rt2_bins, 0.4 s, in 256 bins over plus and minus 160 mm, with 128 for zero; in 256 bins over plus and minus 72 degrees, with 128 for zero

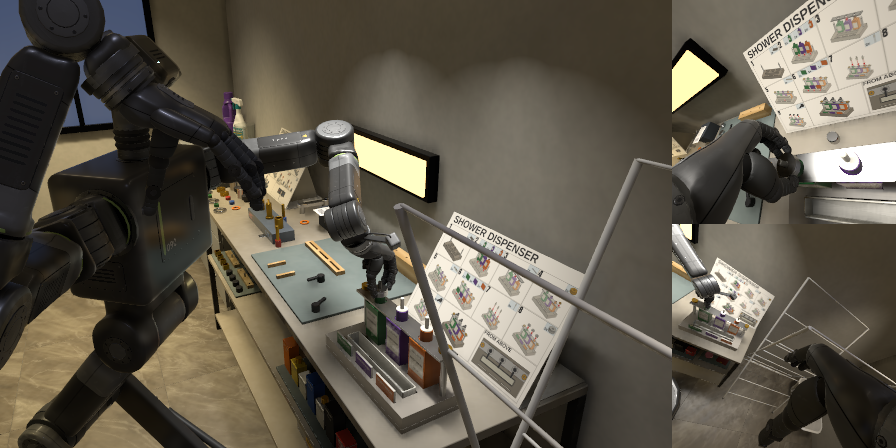R 322 -344 548, 0 0 -100, 89 45 0, 96, tips 15 -12 123, 21 106 124, 4 106 125, -13 107 122, -28 104 102. L 462 157 171, 0 0 -100, -43 -90 0, 31, tips 15 -24 125, 24 -70 125, 6 -69 125, -10 -40 66, -21 -39 60. Base. Camera 596 -845 736, -21 90 -37, 98 22 -2

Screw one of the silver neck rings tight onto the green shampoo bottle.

0 128 128 128 128 128 128 0 128 128 128 128 128 128 128 128 128 128 128 128 128 128 128 128 128 128 128 128 87 221 130 110 122 127 138 125 128 137 123 128 127 124 129 127 125 128 128 128
